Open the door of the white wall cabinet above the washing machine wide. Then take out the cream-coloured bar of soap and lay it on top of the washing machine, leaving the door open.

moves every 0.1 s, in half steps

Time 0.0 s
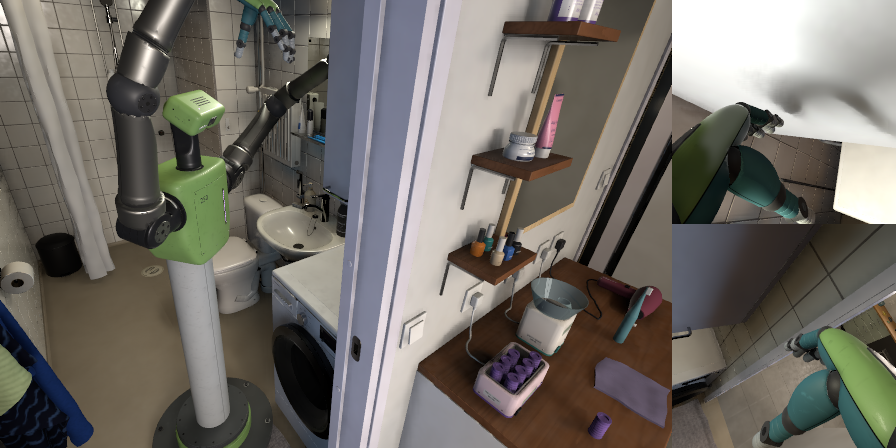C527 R463507459500600500598500478096t515488623i521606624m504606625r487607622l472604602e400529440 L527562582500600499402500521096t515512623i521394624m504394625r487393622l472396602e443560625

hold
R509510505502496496500t500506501i500494501m500494500r500494500l500496502 L494496497500502500500
R521528512505492487500t500511501i500489501m500488500r500488500l500491504 L483488494500504500500
R532544517508488479500t500511501i500488501m500488500r500488500 L470480487500506498500
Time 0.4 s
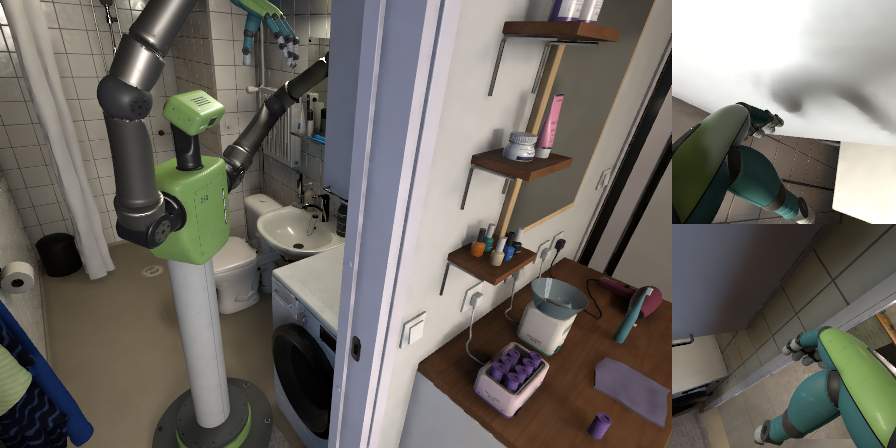C527 R466511460506600502598495482085t515497624i521596626m504597625r488597622l472598605e398530435 L525560581500600499403501523096t515512623i521394624m504394625r487393622l472396602e442560625

R539558524511484473500t500512500i500488500m500488500r500488500l500496502e491532398 L462476484500508498500
R541564530511480471500t500512500i500489500m500488500r500488500l501494503e512548392 L460474484500510498500
R541566530513480468500t500512500i500490500m500488500r500488500l501489503e527556398 L462472484498510498500
R539568530513480468500t500512500i500489500m500488500r500488500l500485502e534564408 L460472484498510500500
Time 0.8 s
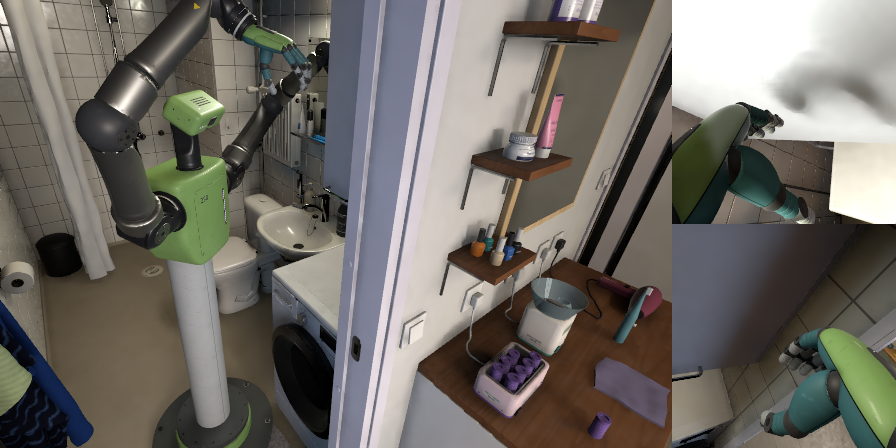C527 R476525467527596511596474495056t515511624i521582626m504582625r488582622l473587609e400539413 L516554577502600498404503529096t515512623i521394624m504394625r487393622l472396602e439559626

R535568528513480468500t500501500i500500499m500500499r500495500l500491500e533566418 L458474484500508500500
R533568527513480470500t500509499i500495499m500498499r500496500l500494500 L460474484500508498500
R529568527513480470500t500501500i500497500m500497500r500497500l500498500 L460472482500510498500
R527570529511480471500t500504500i500495501l500497500 L458472484500510500500
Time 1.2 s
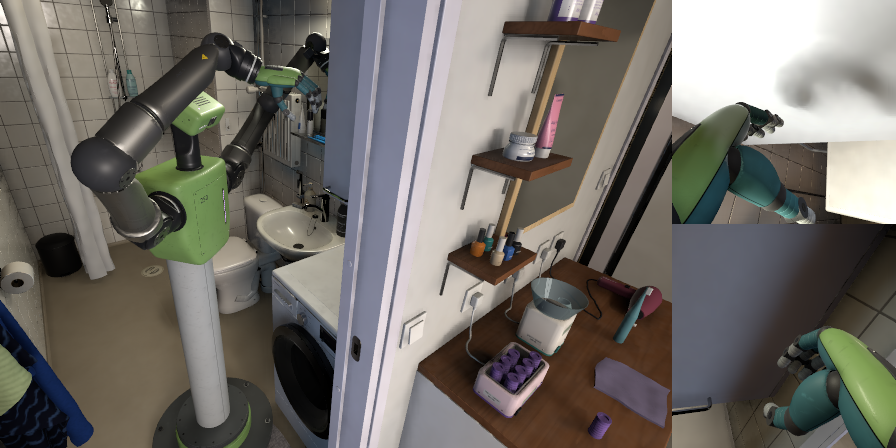C527 R484540474545586524588452505045t515517624i521577625m504578625r488576622l472579609e405552398 L507549574503600498407503536096t515512623i521394624m504394625r487393622l472396602e436557626

R527572529511480469500t500502500i500497500m500496500 L458474484498510500500
R525572527513480468500t501510499i500495500m500498500e503554455 L460472484498510498500
R519572528513480470500t502522495i500489498m500495499e504554459 L460472484500508498500
R517574526511480471500t500503500i500498500m500499500e510556465 L460472484500508498500
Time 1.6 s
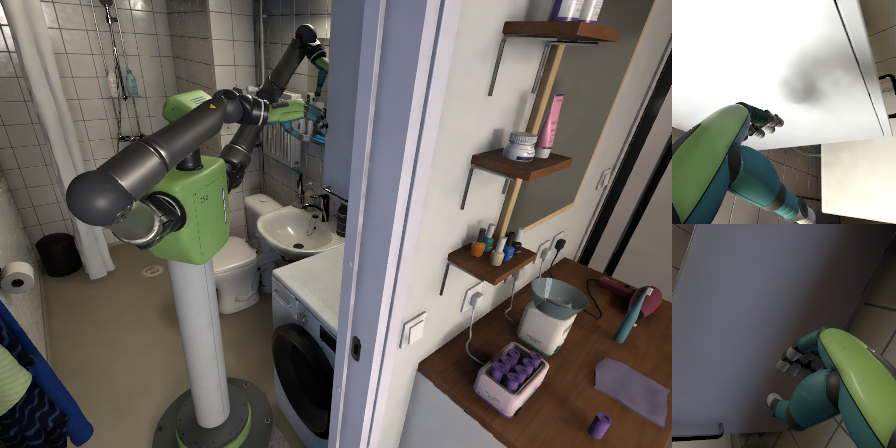C527 R489555481559571539573432512023t516532622i521568625m504573625r488575622l472577609e406564388 L499543570504600498409505542096t515512623i521394624m504394625r487393622l472396602e433555626

R517576526511480471500t499491501i500504500e521560468 L460474482498510500500
R513574529511480471500 L460474484498510500500
R509576529511478471500 L460472484500510498500
R507576527511480469500 L460472484500510498500
